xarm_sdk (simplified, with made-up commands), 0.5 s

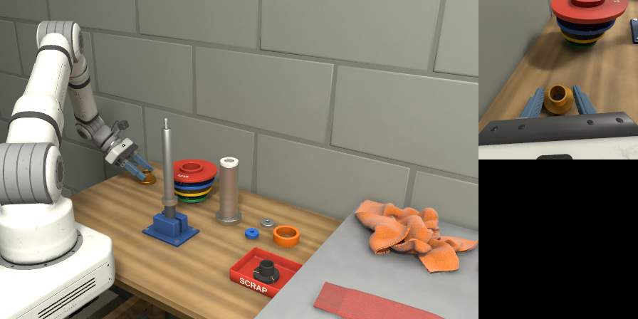R 573 209 32, 29 -74 -61, -93 -36 0, 52. Camera -396 -773 643, 77 50 -38, 55 -83 2
arm.set_servo_cartesian([572.8, 208.6, 31.6, -179.9, -52.1, -69.0])
arm.set_gripper_position(399)

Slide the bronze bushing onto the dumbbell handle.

arm.set_servo_cartesian([572.9, 208.9, 30.6, -179.9, -52.1, -68.9])
arm.set_gripper_position(0)
